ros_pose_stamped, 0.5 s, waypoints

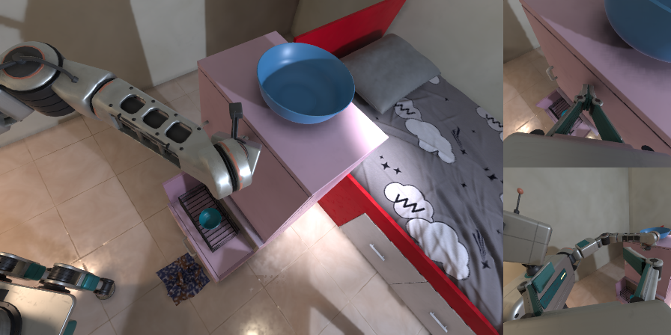R 377 -110 1425, -27 96 -7, 96 27 -2, 144. L 693 591 1063, 7 69 -72, 99 -10 0, 0. Camera 700 231 1612, 4 47 -88, 98 17 14
right_pose: {position: {x: 0.3766, y: -0.1105, z: 1.4252}, orientation: {x: -0.447, y: -0.578, z: -0.407, w: 0.548}}
right_gripper: {position: 0.1439}
left_pose: {position: {x: 0.6925, y: 0.5914, z: 1.0626}, orientation: {x: -0.688, y: -0.620, z: -0.279, w: 0.253}}
left_gripper: {position: 0.0000}

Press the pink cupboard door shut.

right_pose: {position: {x: 0.3777, y: -0.1095, z: 1.4249}, orientation: {x: -0.447, y: -0.578, z: -0.406, w: 0.548}}
left_pose: {position: {x: 0.6510, y: 0.5098, z: 1.1044}, orientation: {x: -0.687, y: -0.620, z: -0.282, w: 0.252}}
left_gripper: {position: 0.0833}
